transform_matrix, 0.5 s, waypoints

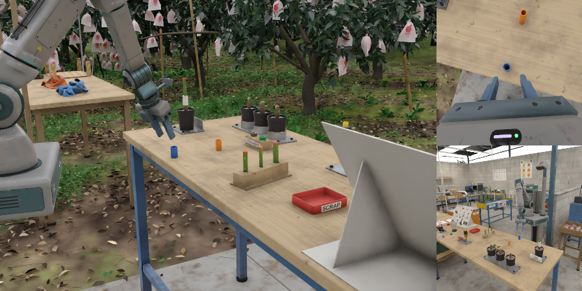R 491 295 91, 36 24 -90, 56 -83 0, 47. Base. Camera 304 -1236 480, 22 94 -27, 97 -24 -2
matrix: 0.750 0.556 0.359 0.491 0.504 -0.831 0.235 0.295 0.429 0.004 -0.903 0.091; gripper: 0.047
base: 0.000 0.000 0.000

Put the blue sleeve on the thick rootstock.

matrix: 0.741 0.572 0.351 0.491 0.522 -0.820 0.235 0.299 0.422 0.009 -0.907 0.088
